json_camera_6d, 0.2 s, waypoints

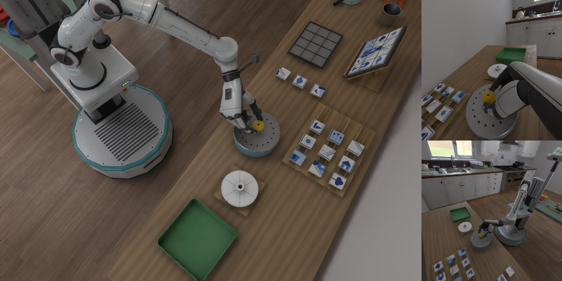R 174 -63 1089, 65 56 52, -44 83 -35, 20, tips 21 37 177, 21 95 178, 9 62 102, -14 57 91, -30 56 82. Camera 1092, -3 -41 -91
{"arm": {"position": [0.174, -0.063, 1.089], "rotation": [0.628, 0.000, -0.778, -0.435, 0.829, -0.351], "gripper": 0.020, "thumb": [0.021, 0.037, 0.177], "index": [0.021, 0.095, 0.178], "middle": [0.009, 0.062, 0.102], "ring": [-0.014, 0.057, 0.091], "little": [-0.030, 0.056, 0.082]}}

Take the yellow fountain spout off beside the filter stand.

{"arm": {"position": [0.174, -0.071, 1.070], "rotation": [0.628, 0.001, -0.778, -0.436, 0.829, -0.351], "gripper": 0.005, "thumb": [0.027, 0.086, 0.157], "index": [0.030, 0.048, 0.157], "middle": [0.009, 0.062, 0.095], "ring": [-0.014, 0.058, 0.085], "little": [-0.029, 0.058, 0.076]}}
